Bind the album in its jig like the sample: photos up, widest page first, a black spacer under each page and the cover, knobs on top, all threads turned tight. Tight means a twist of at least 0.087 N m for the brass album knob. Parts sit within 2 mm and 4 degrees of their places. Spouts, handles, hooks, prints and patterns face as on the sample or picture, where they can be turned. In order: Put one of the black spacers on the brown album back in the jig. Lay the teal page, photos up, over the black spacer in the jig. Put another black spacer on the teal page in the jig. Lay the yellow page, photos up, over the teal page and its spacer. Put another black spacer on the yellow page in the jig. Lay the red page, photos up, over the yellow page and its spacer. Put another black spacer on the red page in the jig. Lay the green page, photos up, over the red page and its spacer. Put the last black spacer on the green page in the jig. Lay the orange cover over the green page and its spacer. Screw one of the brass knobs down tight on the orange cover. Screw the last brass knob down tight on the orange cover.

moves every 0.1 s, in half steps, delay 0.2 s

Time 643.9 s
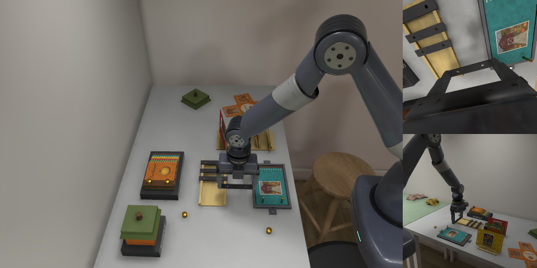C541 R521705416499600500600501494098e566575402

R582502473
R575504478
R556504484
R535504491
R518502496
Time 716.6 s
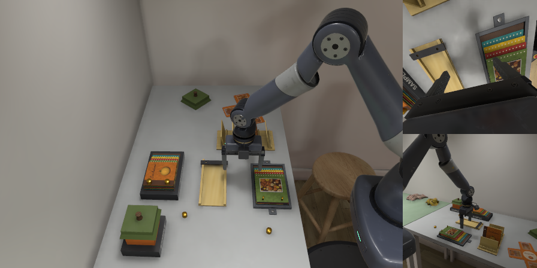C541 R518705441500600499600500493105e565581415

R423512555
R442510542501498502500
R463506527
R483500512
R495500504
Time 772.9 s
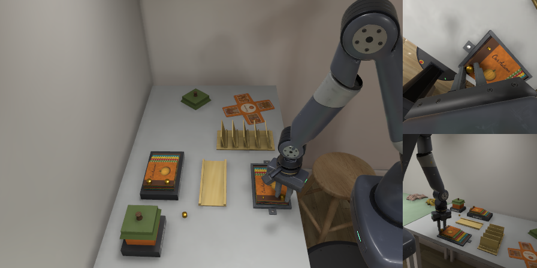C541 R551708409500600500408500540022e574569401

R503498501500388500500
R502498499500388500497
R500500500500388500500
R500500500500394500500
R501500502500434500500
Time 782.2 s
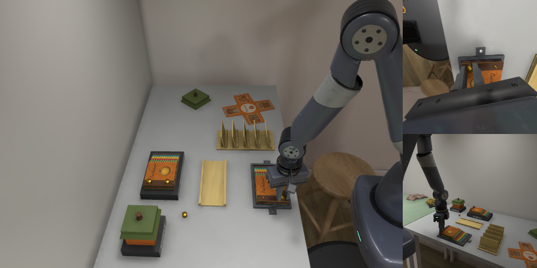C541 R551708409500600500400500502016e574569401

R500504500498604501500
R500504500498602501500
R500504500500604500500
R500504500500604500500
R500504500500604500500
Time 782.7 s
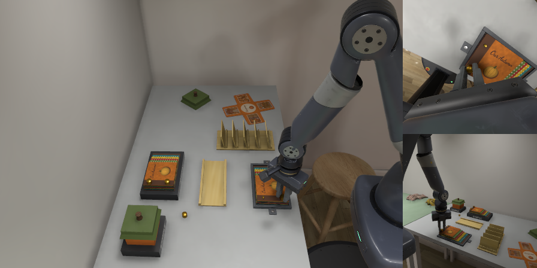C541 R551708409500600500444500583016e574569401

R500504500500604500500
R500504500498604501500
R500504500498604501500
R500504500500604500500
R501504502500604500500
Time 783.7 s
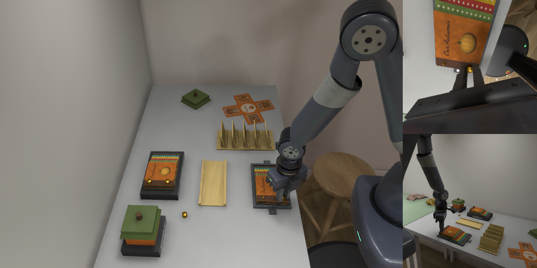C541 R551709409501600500597499522015e574569401

R500504500498606501500
R501504502498604501500
R501502502500604500500
R501502502500604500500
R500502500500604500500
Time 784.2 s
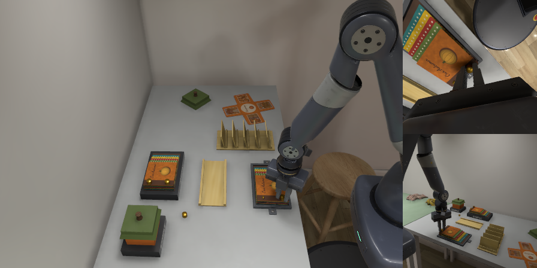C541 R551709409500600499574500433015e574569401

R500502500500606500500
R501502502500598500500
R503502501500560500500
R503502501500522500500
hold
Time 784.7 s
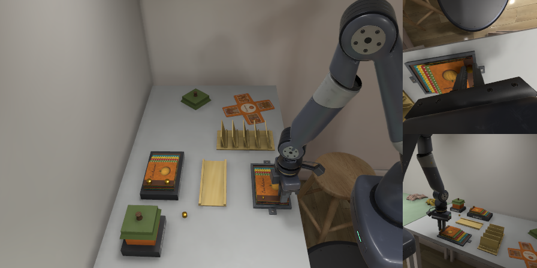C541 R551709409500600500492500400015e574569401

hold
R503502501500500500510
hold
hold
R500500500
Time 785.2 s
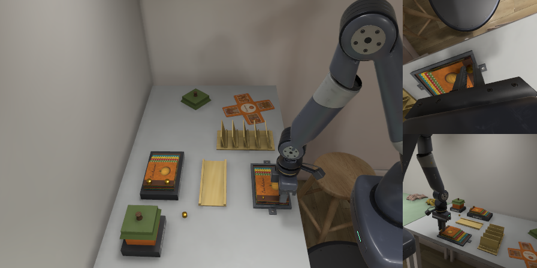C541 R551709409500600500488500401025e573569401

hold
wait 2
R500498500500454500500
R500498500500408500500
R503498501500390500500
R503498501500388500500
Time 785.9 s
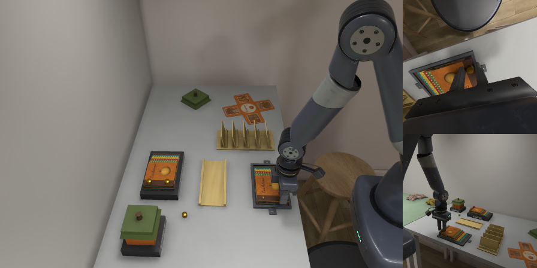C541 R551709409500600500512500401025e573569401

R502498499500388500500
R500500500501388502500
R500500500501388502500
R503498501500388500493
R502498499502388499500
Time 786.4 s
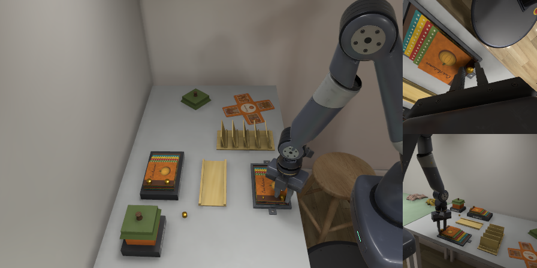C541 R551709409500600500592500460025e574569401

R500498500500396500500
R500498500500436500500
R501498502500476500500
hold
R500500500500500500482
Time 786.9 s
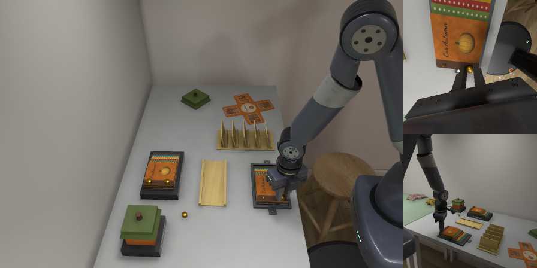C541 R551709409500600500592500539018e574569401

hold
hold
hold
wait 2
R503502501500546500500
R503502501500594500500
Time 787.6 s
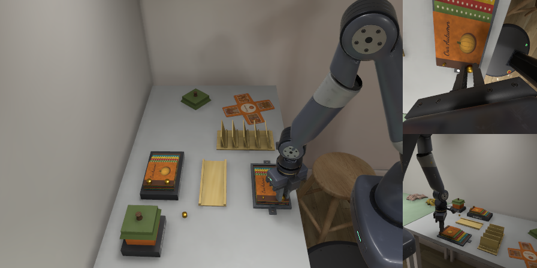C541 R551708409500600500592500539016e574569401

R503504501500612500500
R502504499500612500500
R502504499500602500500
R502504499498592501500
R503502501498588501500
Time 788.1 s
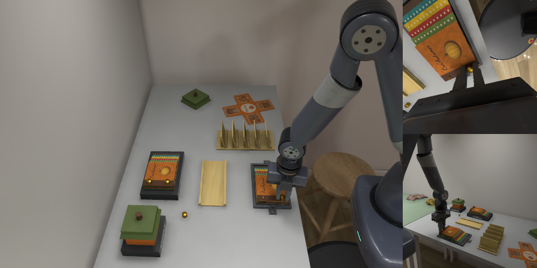C541 R551709409500600500591500459016e574569401

R503502501500586500500
R503502501500586500500
R500502500500586500500
R500502500500588500500
R501502502500582500500
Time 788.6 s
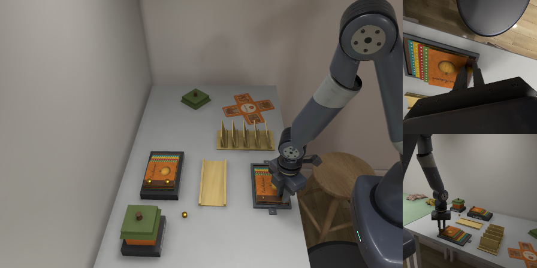C541 R551709409500600500534500406015e574569401

R501502502500552500500
hold
R501502502500504500500
hold
hold
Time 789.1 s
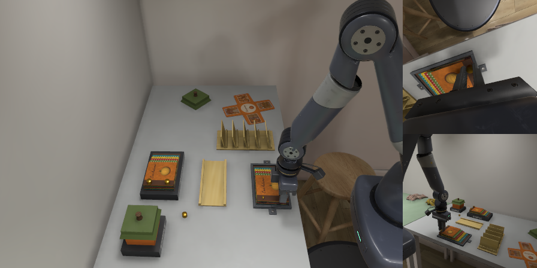C541 R551709409500600500489500401016e574569401

R501502502500500500510
R501502502500500500509
hold
hold
hold
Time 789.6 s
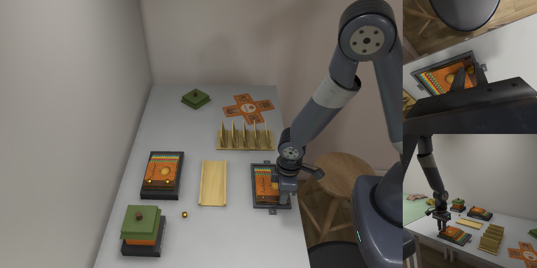C541 R551709409500600500488500401025e573569401

hold
R502490499
R497478499
R482466497500494500500
R463460495500484500503
R441468492500476500500
R424480491500470500500
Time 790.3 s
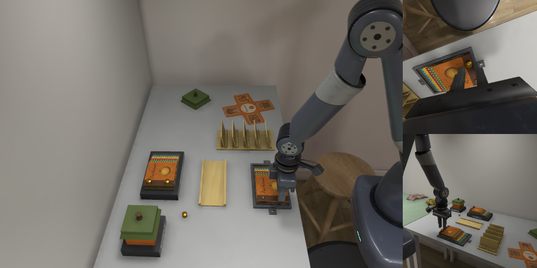C541 R547703408500600500494500400027e578566399

R413496491500464500500
R408504490500462500500
R410510488500464500500
R410512490500464500500
R410514490501464502500
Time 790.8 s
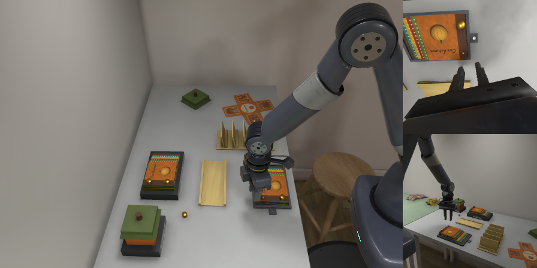C541 R524702406501600500525500403028e568572396

R408512490499464503500
R410512490498464501500
R410512490500464500500
R410512490501464502500
R412512489501464502500
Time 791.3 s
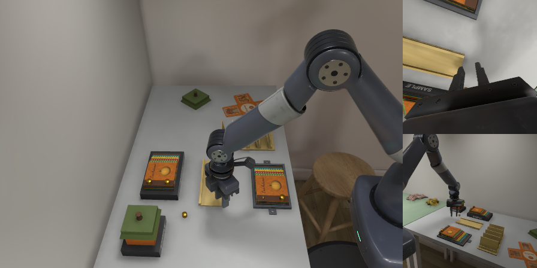C541 R499705403501600500557499418028e555584394

R415512490501466502500
R421512490500468500500
R441508494500476500500
R461504496499484503500
R482500497
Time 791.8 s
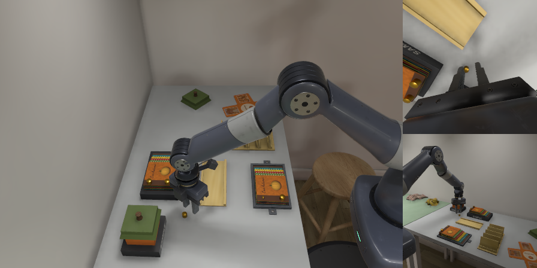C541 R477709401501600500578499438028e544600393

R496498499
hold
hold
R503498501500500500500
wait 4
R501510502500500500496
R501520502500500500493
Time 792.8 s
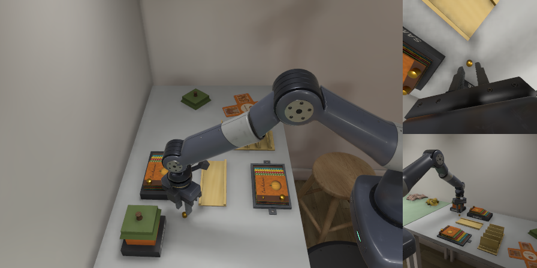C541 R475709400500600500580500440028e543601393

R501528502
R500526500
R500522500
R500514500
hold
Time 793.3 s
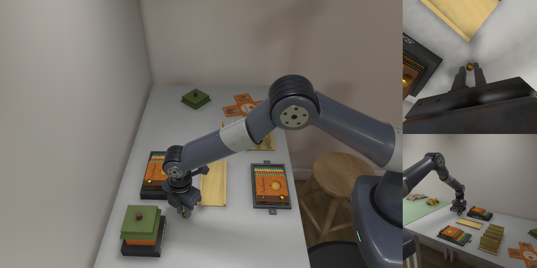C541 R474715400501600500580499440021e541605393

R503500501
R503498501500500500492
hold
R502498499500500500493
hold
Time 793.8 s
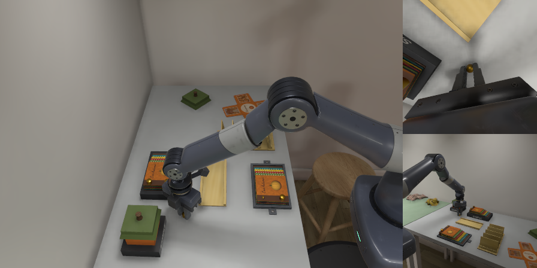C541 R474717401500600500580500440016e541606393

R503498501500500500493
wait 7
R504490501
R511482503501496502500
R531472505501488502500
R551466508500480500500
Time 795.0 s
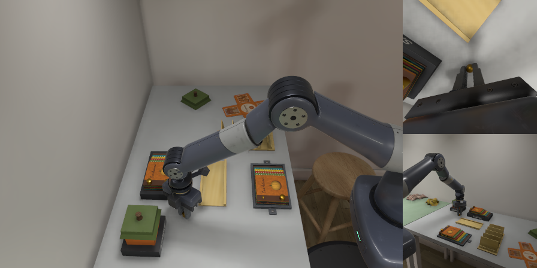C541 R475715401500600500581500441016e542604393

R570466513499470498500
R585472514499464498500
R591478514500464500500
R593478514500462500500
R591480514499462498500
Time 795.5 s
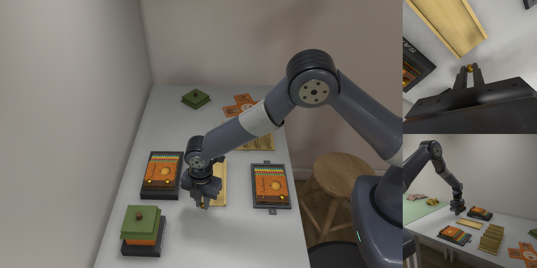C541 R494707404500600500594500465016e552588395

R591482514499462498500
R591482514500462500500
R591482514502462499500
R591486514502462499500
R589492515499464498500
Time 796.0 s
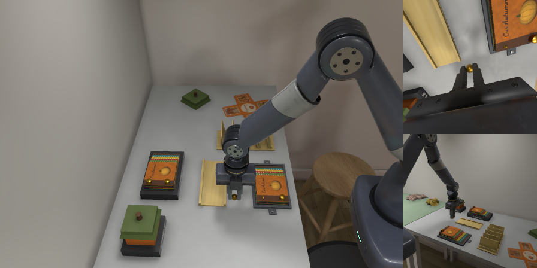C541 R518703407500600500600500501016e565574397

R576504513499470498500
R560516510500476500500
R535518505500484500500
R516514503
R504508501
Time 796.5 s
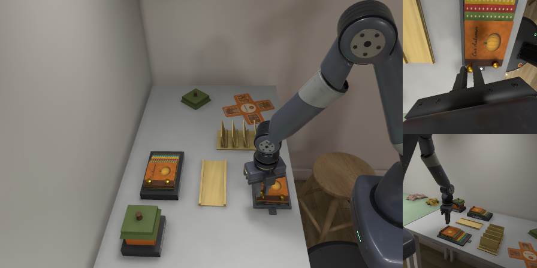C541 R536704410500600500596500526016e572570399

hold
hold
hold
R503498501500498500500
hold
hold
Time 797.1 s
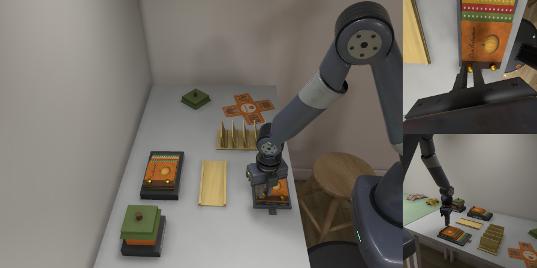C541 R537705410500600500596500527016e571570400

R500500500
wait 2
R500500500
R500502500500494500500
R500502500500458500500
R500500500500418500500
R501500502500398500500
R503502501500394500500
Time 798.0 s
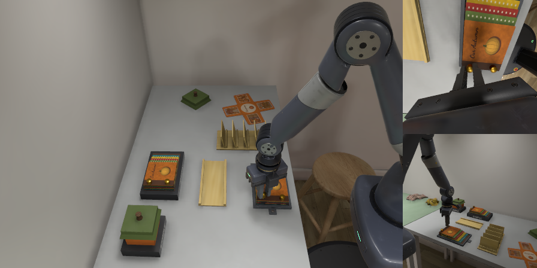C541 R537706410500600500588500547016e571571400

R502502499500396500500
R502502499500394500500
R500500500500394500500
R501500502500394500500
R501502502501396502500
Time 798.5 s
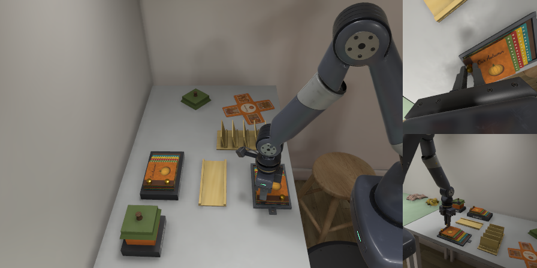C541 R537707410500600500509500600016e570571400

R502502499501394502500
R502500499502394499500
R500500500502396499500
R500502500500396500500
R503502501500394500500
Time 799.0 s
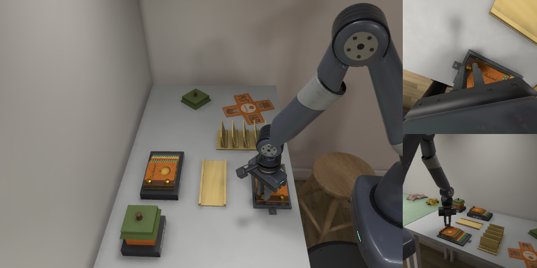C541 R537707410500600500422500563016e570571400

R503500501500394500500
R500500500500394500500
R500500500500394500500
R500502500500394500500
R501500502500394500500
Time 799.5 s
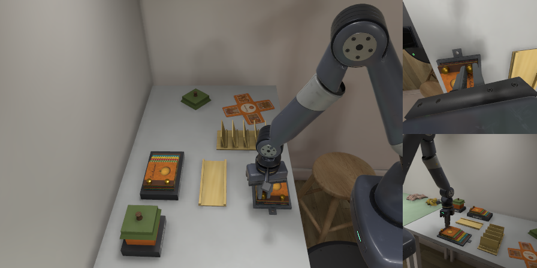C541 R537707410500600500402500480016e570572400

R503502501500400500500
R502502499501436502500
hold
hold
hold
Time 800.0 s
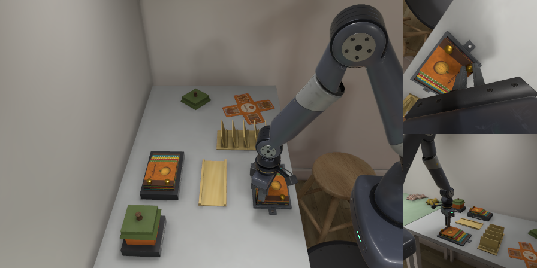C541 R536708410500600500452500413016e569572400

R503502501499546498500
R503502501499592498500
R502502499500612500500
R502502499500614500500
R502502499498616501500
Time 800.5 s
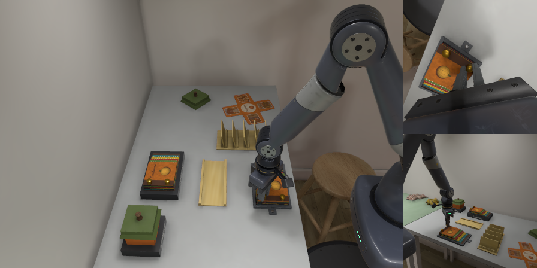C541 R537708410500600500420500440016e569572400

R502502499498616501500
R500502500500614500500
R500502500500614500500
R500502500500616500500
R500502500500616500500
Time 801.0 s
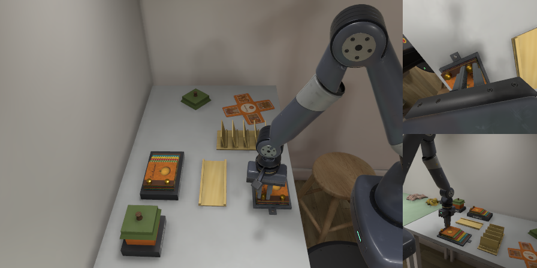C541 R537708410500600500408500539016e569572400

R500502500501614502500
R500502500499614503500
R501502502498616501500
R499502503500616500500
R499502503500616500500
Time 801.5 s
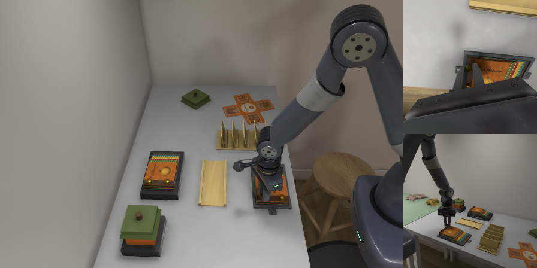C541 R537708410500600500488500599016e569572400

R500502500501614502500
R501502502501616502500
R501502502500616500500
R501502502498614501500
R501502502498614501500
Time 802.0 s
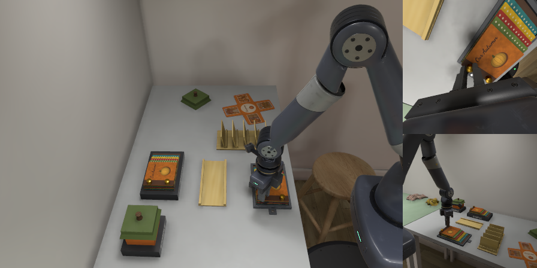C541 R537708410500600500580500560016e569572400

R501502504500616500500
R501502504500616500500
R503502503500614500500
R503502503500616500500
R503502503500614500500
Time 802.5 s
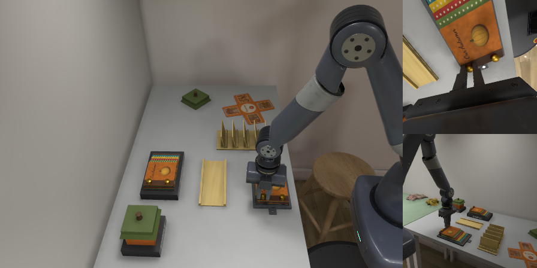C541 R536708409500600499592500461016e569572400

R503502503500614500500
R505502503499614498500
R505502503499608498500
R504502501500568500500
R504502501500526500510
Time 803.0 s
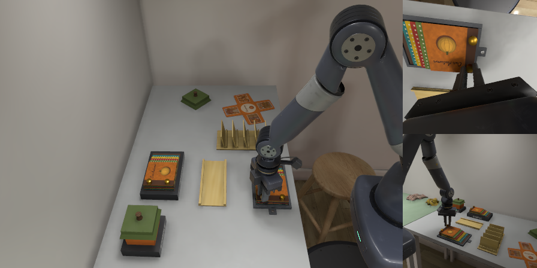C541 R536708410500600500513500401016e569572400

R504502501499506498506
hold
hold
hold
hold
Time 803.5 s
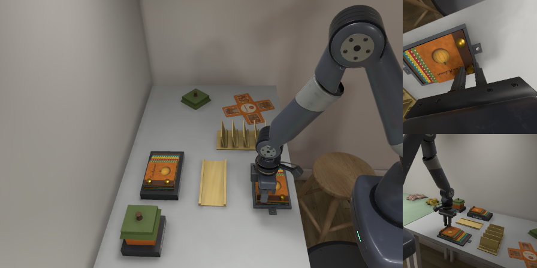C541 R537708410500600499492499400022e569572400

R500500500500454500500
R500500500500408500500
R503498501501390502500
R503498501501388502500
R502498499500388500500
R500500500502388499500
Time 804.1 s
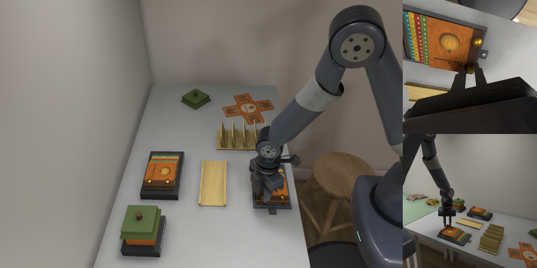C541 R537708410500600500562500422022e569572400

R500500500500388500500
R502498499500386500500
R503498501500388500500
R503498501500388500500
R500500500500388500500
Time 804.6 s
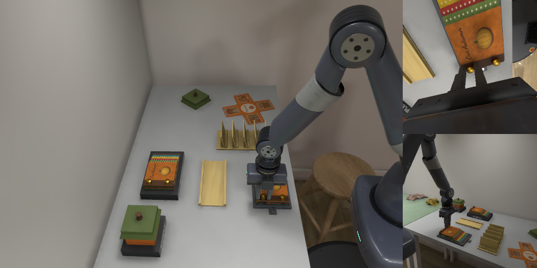C541 R537708410500600500599500515022e569572400

R500500500500388500500
R500498500500388500500
R503498501500386500500
R503498501500388500500
R502500499500388500500
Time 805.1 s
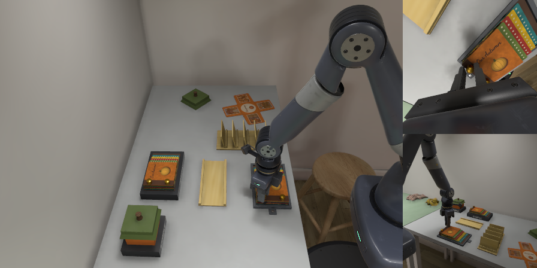C541 R537708410500600499536500593022e569572400

R500500500501388502500
R500498500501388502500
R503498501502388499500
R503498501502388499500
R500500500500390500500
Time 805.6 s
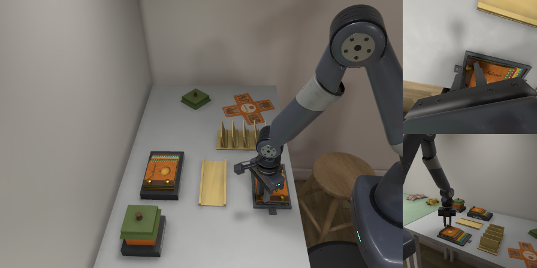C541 R537708410500600500446500584022e569572400

R500500500500388500500
R502498499500388500500
R502498499500388500500
R501498502500388500500
R501500502500388500496
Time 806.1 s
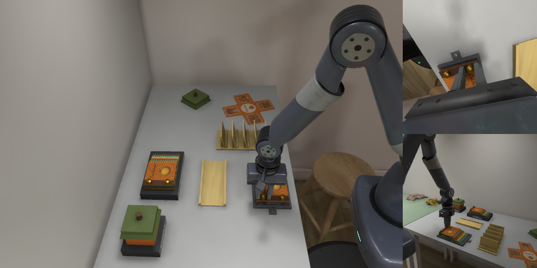C541 R537708410500600500400500496022e569572400

R500500500501386502500
R502498499501396502500
R502498499500434500500
R502498499500476500500
R500500500500496500500
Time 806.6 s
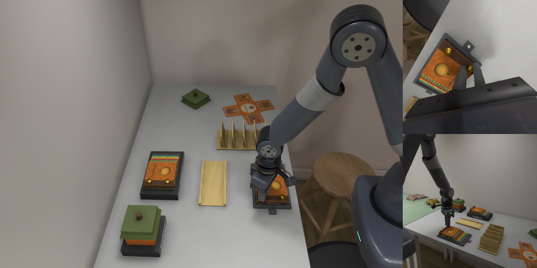C541 R537708410500600500451500413018e569572400

R501500502500500500482
hold
hold
hold
R503498501500508500500
R503498501500546500500
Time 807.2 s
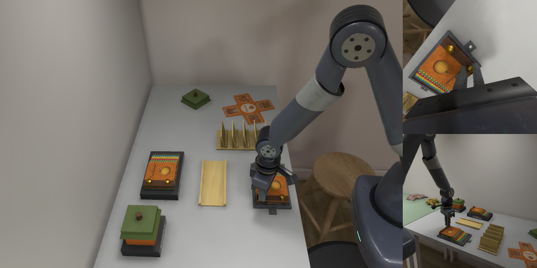C541 R536708410500600500452500412015e569572400

R503500501500588500500
R502500499500608500500
R502498499500612500500
R502498499500612500500
R501498502500614500500
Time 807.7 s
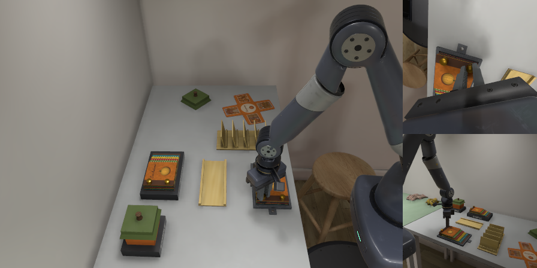C541 R537708410500600500405500468015e569572400

R501500502500612500500
R500500500500612500500
R502498499500612500500
R502498499500614500500
R500500500500612500500
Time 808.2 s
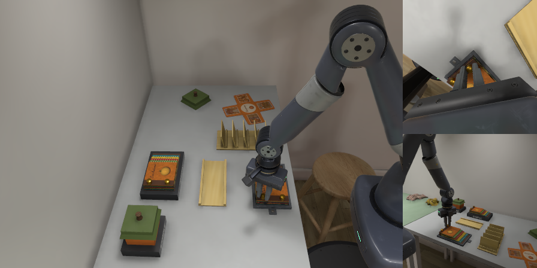C541 R537708410501600500425500566015e569572400

R501500502501612502500
R501500502501612502500
R501500502498614501500
R500500500498612501500
R501498502500612500500
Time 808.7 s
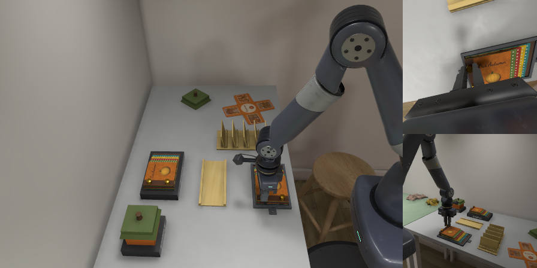C541 R537708410500600500521500598015e569572400

R501498502500612500500
R501500502500612500500
R503500501500612500500
R501500502501612502500
R501500502500612500500
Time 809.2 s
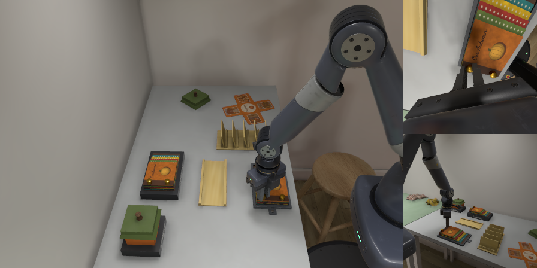C541 R537708410500600500595500531015e569572400

R501498502500612500500
R503500501500612500500
R503500501500612500500
R501500502500610500500
R501500502500614500500
